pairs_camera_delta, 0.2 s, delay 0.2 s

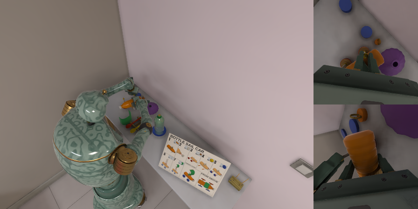R -205 -23 1548, -43 -9 90, 29 93 23, 64. L -200 -92 1533, 11 34 93, 96 23 -19, 14. Base. Camera 1230, 0 -65 -76

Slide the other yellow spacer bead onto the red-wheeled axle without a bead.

R: position x=+0 y=+0 z=+0 rotation rx=-0.1 ry=+0.1 rz=-0.1 grip=-3 | L: position x=+0 y=+2 z=+2 rotation rx=+0.0 ry=-0.1 rz=+0.0 grip=-3 | base forward=+0 left=+0 turn_left=+0.0
